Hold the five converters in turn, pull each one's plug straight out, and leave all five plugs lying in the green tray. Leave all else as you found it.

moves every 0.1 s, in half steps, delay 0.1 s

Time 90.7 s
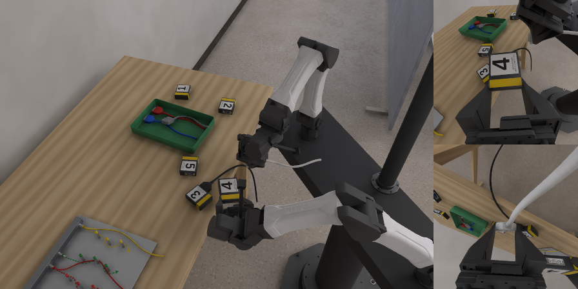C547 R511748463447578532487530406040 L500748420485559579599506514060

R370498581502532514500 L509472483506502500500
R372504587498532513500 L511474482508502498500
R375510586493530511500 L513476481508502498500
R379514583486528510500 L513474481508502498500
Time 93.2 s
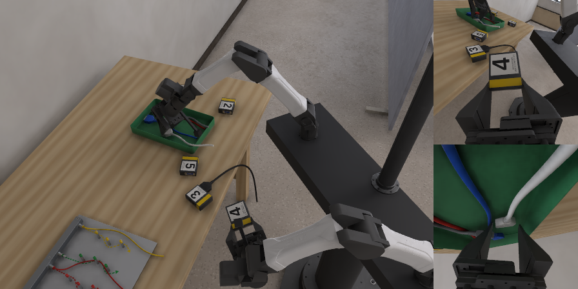C547 R439771520444579525441484421053 L508752403496547588593468521060

R499454496499500502500
R505420490497500505500
R513398475495498510500
R530404439488494514500
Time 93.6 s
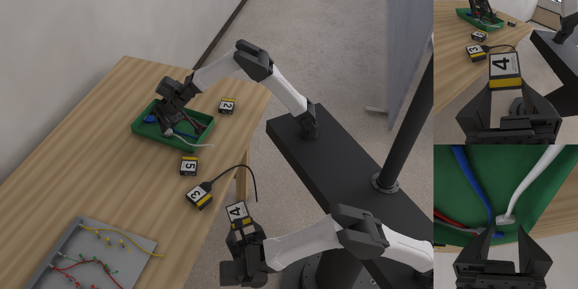C547 R441764518445580524441484421053 L508752403496547588593468521060

R549434400479490515500
R566468372472484511500
R571490368467484510500
R577496374466484510500
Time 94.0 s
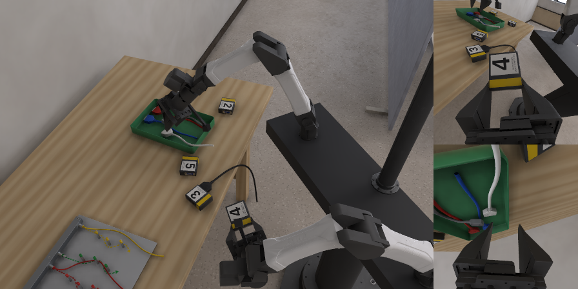C547 R449753499437577509449468420053 L508752403496547588593468521060

R579490382467484510500
R582482383467482508500
R584478383466482506500
R589478386466482504500
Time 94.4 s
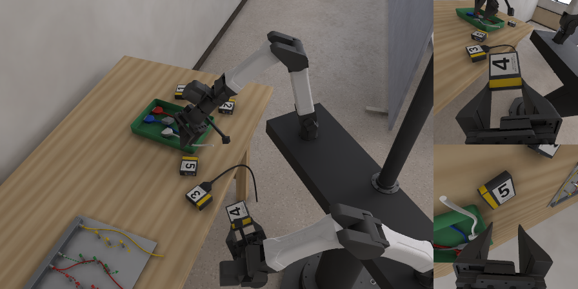C547 R465753476434574484460448424053 L508752403496547588593468521060

R591480385468482503500
R589480386467482502500
R588478384465480500500
R589478386463480501500
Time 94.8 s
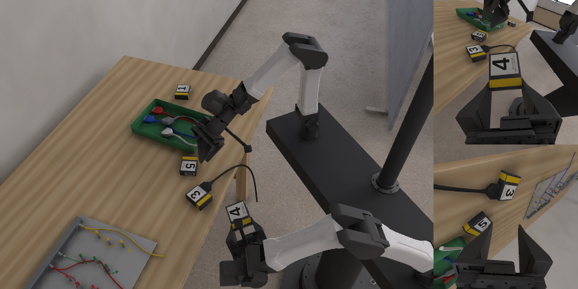C547 R482749454437567461469432433053 L508752403496547588593468521060

R592478389463478501500
R596476390465478500500
R596474396464478498500
R592474410466478498500
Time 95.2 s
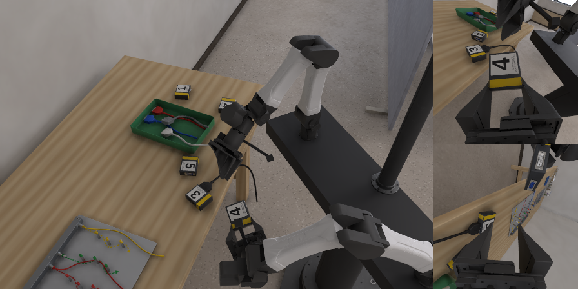C547 R499746433444555438477418448053 L508752403496547588593468521060

R579476430472480498500
R561480452479486498500
R539484471485490498500
R523490485
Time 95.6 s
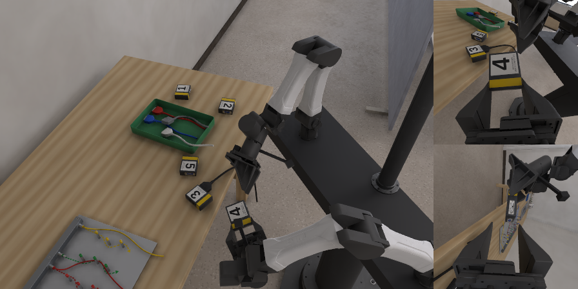C547 R513742420453545424480411459053 L508752403496547588593468521060

hold
hold
hold
R493496485499500502500
R482496474
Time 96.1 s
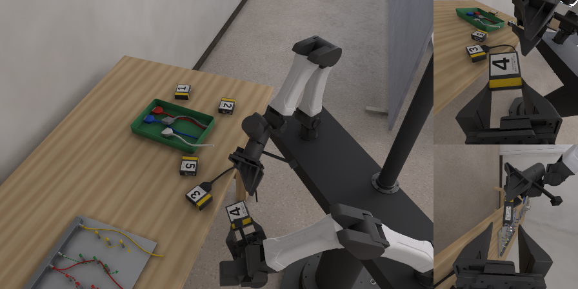C547 R514742419454544423481410461053 L508752403496547588593468521060

R471502461499502502500
R468508455
R472512454
R477512457
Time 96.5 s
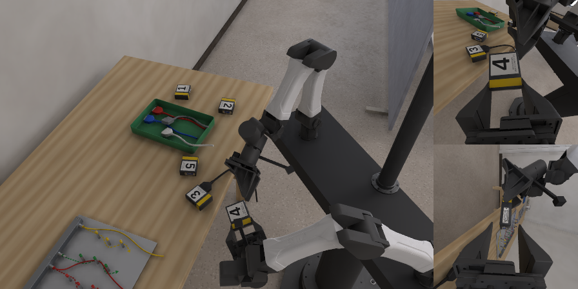C547 R509743413453544423481410461053 L508752403496547588593468521060

R482508468
R489504478
hold
R496498493
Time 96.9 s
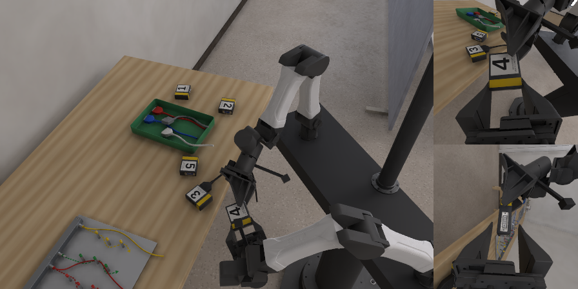C547 R507745408453543423481410461053 L508752403496547588593468521060

hold
R496498495499500502460
R496498495499500502460
R496498495499500502460
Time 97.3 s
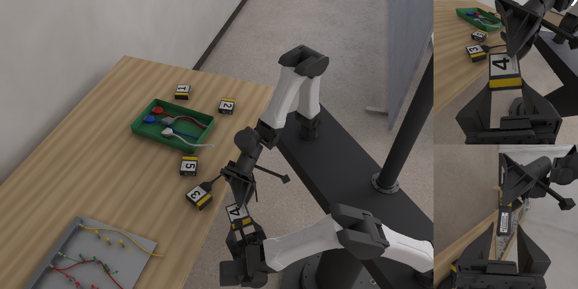C547 R507745408453543423481410460027 L508751402496547588593468521060

R496496493498500501473
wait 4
L494492500505500503515
L494496500503500503500
hold
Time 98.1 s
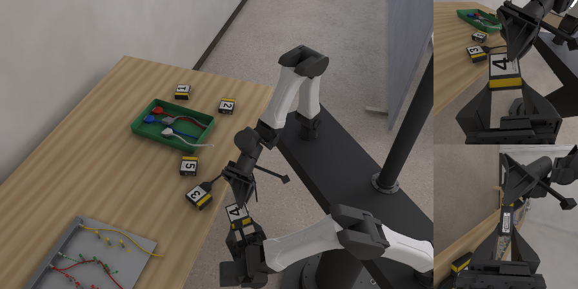C547 R507746408453544423481410460024 L507751402496547588593468521072

hold
hold
hold
R495500506 L492484488504500505500
R491502517496502501500 L489472476502500508500
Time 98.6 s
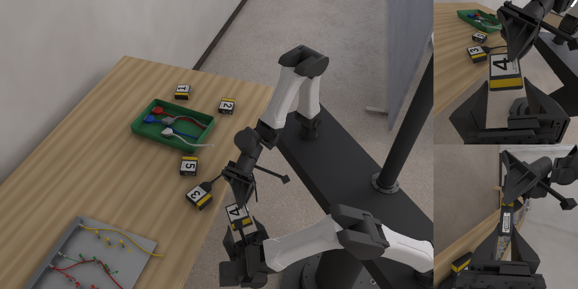C547 R507746409453544424481410460024 L507750402495546588593470521075

R461504529496506501500 L491470463502500508500
R421500536498514501500 L500476458501500504500
R378496547501526502500 L502486464
R355490554501532502500 L501494475500500500500
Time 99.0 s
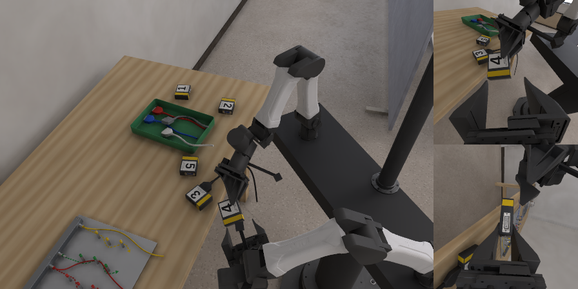C547 R495749417447547429475412460024 L507745395494546588594473521075

R346488563501534502500 L501500483498500499500
R347490573502534499500 L500502485
R351494580502534499500 L498506488496500499500
R353500582500532500500 L497504489
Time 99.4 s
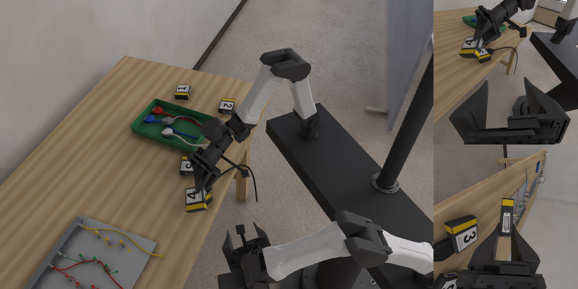C547 R467750430434550445464414464024 L507744393494547588594473521075

R357500581500530500500 L497504490494500502500
R357498581498526501500 L498504492
R353494582497526503500 L498502492494500502500
R356492583495524506500 L496498493495500504500
